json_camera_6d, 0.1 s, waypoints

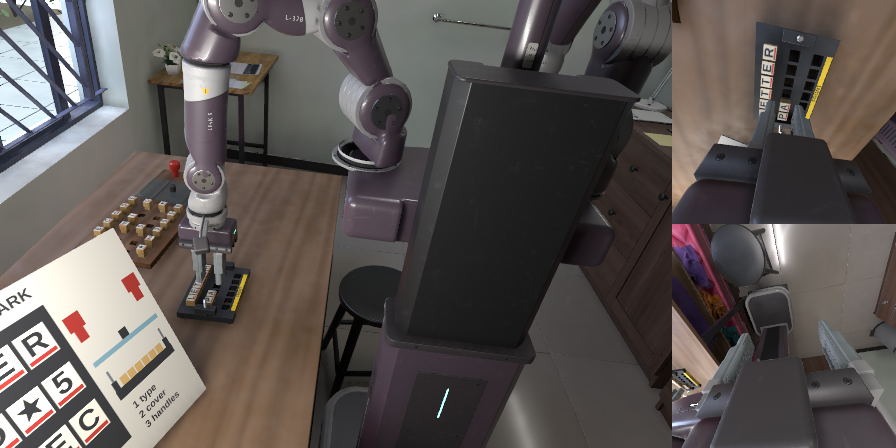R 428 -195 1081, -10 83 54, 99 12 -1, 94. L -243 98 892, -10 84 53, 99 12 0, 26. Base. Camera 661, 10 -83 -54
{"right": {"position": [0.428, -0.195, 1.081], "rotation": [0.075, -0.538, 0.840, 0.992, 0.124, -0.010], "gripper": 0.094}, "left": {"position": [-0.243, 0.098, 0.892], "rotation": [0.067, -0.529, 0.846, 0.992, 0.124, -0.001], "gripper": 0.026}, "base": [0.000, 0.000, 0.000]}

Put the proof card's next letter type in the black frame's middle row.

{"right": {"position": [0.428, -0.195, 1.081], "rotation": [0.075, -0.537, 0.840, 0.992, 0.125, -0.009], "gripper": 0.094}, "left": {"position": [-0.299, 0.060, 0.936], "rotation": [0.077, -0.533, 0.843, 0.992, 0.128, -0.010], "gripper": 0.026}, "base": [0.000, 0.000, 0.000]}
